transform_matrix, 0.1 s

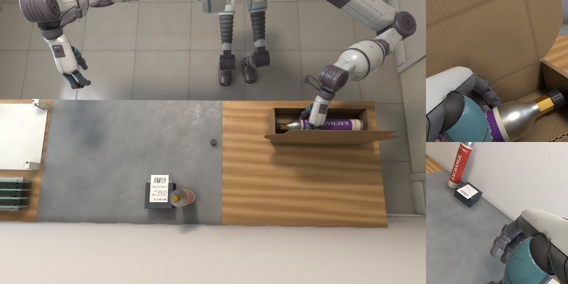R 463 -706 295, 0 0 -100, 100 0 0, 42, tips 21 27 153, 34 90 155, 9 89 154. L 689 170 40, 12 -23 -97, -98 11 -15, 56, tips 22 -22 153, 33 -98 154, 9 -99 154. Base. Camera 958 -240 1234, -19 0 -98, 10 99 -2
right matrix: 0.000 1.000 0.000 0.463 1.000 0.000 0.000 -0.706 0.000 0.000 -1.000 0.295; gripper: 0.042; thumb: 0.021 0.027 0.153; index: 0.034 0.090 0.155; middle: 0.009 0.089 0.154
left matrix: -0.142 -0.982 0.123 0.689 -0.968 0.112 -0.225 0.170 0.208 -0.151 -0.967 0.040; gripper: 0.056; thumb: 0.022 -0.022 0.153; index: 0.033 -0.098 0.154; middle: 0.009 -0.099 0.154
base: 0.000 0.000 0.000

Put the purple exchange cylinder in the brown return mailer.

right matrix: 0.000 1.000 -0.001 0.463 1.000 0.000 0.000 -0.706 0.000 -0.001 -1.000 0.295; thumb: 0.022 0.026 0.153
left matrix: -0.151 -0.975 0.164 0.691 -0.965 0.110 -0.238 0.176 0.214 -0.194 -0.957 0.061; gripper: 0.042; thumb: 0.021 -0.021 0.153; index: 0.033 -0.095 0.154; middle: 0.009 -0.100 0.154
